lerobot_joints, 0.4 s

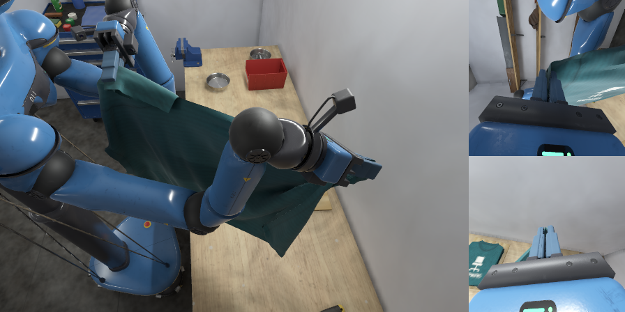R joints 32 75 94 13 -105 149, 659 -519 1620, 86 -28 -42, -8 -90 42, 6. L joints -28 65 130 82 -104 99, 277 -135 1620, -28 -94 -20, 17 16 -97, 8. Torso joints 804. Base. Camera 347 -662 1991, 23 54 -81, 93 -36 3
{"right_j1.pos": 31.7, "right_j2.pos": 75.1, "right_j3.pos": 94.2, "right_j4.pos": 12.8, "right_j5.pos": -104.7, "right_j6.pos": 149.5, "right_grip.pos": 7, "left_j1.pos": -28.2, "left_j2.pos": 65.2, "left_j3.pos": 130.2, "left_j4.pos": 82.2, "left_j5.pos": -104.3, "left_j6.pos": 99.0, "left_grip.pos": 9, "t1.pos": 804.4, "forward.pos": 0.0, "left.pos": 0.0, "turn_left.pos": 0.0}

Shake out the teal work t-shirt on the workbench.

{"right_j1.pos": 31.8, "right_j2.pos": 75.0, "right_j3.pos": 94.3, "right_j4.pos": 12.9, "right_j5.pos": -104.6, "right_j6.pos": 149.5, "right_grip.pos": 6, "left_j1.pos": -28.3, "left_j2.pos": 65.2, "left_j3.pos": 130.4, "left_j4.pos": 82.1, "left_j5.pos": -104.3, "left_j6.pos": 99.2, "left_grip.pos": 7, "t1.pos": 804.4, "forward.pos": 0.0, "left.pos": -0.1, "turn_left.pos": 0.0}
